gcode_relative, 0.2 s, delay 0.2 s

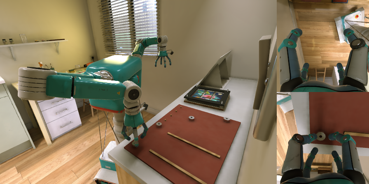R 282 -411 62, 0 0 -100, 44 -90 0, 57, tips 0 -27 123, 27 0 123, 0 43 123, -27 0 123. L 271 411 192, 1 0 -100, 41 -91 1, 120, tips 0 67 123, 67 0 123, 0 -66 123, -66 0 123. Base. Camera 476 -856 472, -32 87 -38, 95 31 -8

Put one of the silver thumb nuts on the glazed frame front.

T1 G91 G1 X-3.0 Y1.5 Z-10.3 A0.3 B-0.4 C-3.5 S37.0
T1 M100 (thumb) 0.0 8.0 -3.0
T1 M100 (index) -10.0 0.0 -4.2
T1 M100 (middle) 0.0 -3.5 -2.9
T1 M100 (ring) 9.9 0.0 -4.2
T2 G91 G1 X0.0 Y0.0 Z0.0 A0.0 B0.0 C0.0 S119.9
